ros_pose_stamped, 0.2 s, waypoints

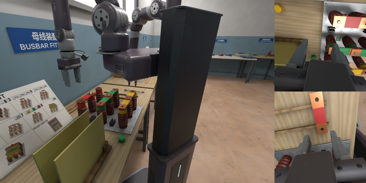R 427 -133 994, 0 0 -100, -76 -66 0, 47. L 270 327 1137, 1 1 -100, 56 -83 0, 56. Base. Camera -429 407 1351, 76 -52 -39, -56 -83 1
right_pose: {position: {x: 0.4268, y: -0.1331, z: 0.9938}, orientation: {x: -0.910, y: 0.415, z: 0.000, w: 0.000}}
right_gripper: {position: 0.0466}
left_pose: {position: {x: 0.2699, y: 0.3268, z: 1.1366}, orientation: {x: -0.957, y: -0.290, z: -0.006, w: 0.003}}
left_gripper: {position: 0.0560}
base: {forward: 0.0000, left: 0.0000, turn_left: 0.000}

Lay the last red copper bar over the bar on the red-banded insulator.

right_pose: {position: {x: 0.4403, y: -0.1431, z: 0.9410}, orientation: {x: -0.908, y: 0.419, z: -0.002, w: 0.002}}
left_pose: {position: {x: 0.2707, y: 0.3267, z: 1.1364}, orientation: {x: -0.959, y: -0.283, z: -0.006, w: 0.004}}
base: {forward: 0.0000, left: 0.0002, turn_left: -0.001}
